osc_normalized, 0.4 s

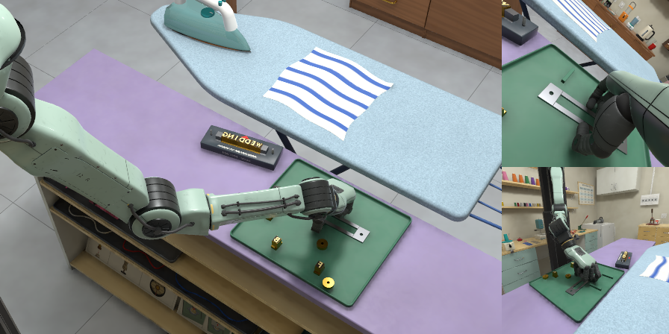R 700 -70 2, 0 0 -100, 89 45 0, 18, tips 22 30 129, 23 82 130, 8 52 82, -13 50 73. Camera 43 -875 1408, 31 57 -76, 87 -49 -1

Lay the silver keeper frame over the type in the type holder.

[0.000, 0.001, 0.032, 0.000, 0.000, 0.000, 0.95, -0.001, 0.016, -0.004, 0.005, -0.021, -0.006, 0.000, 0.007, -0.015, 0.000, 0.003, -0.021]
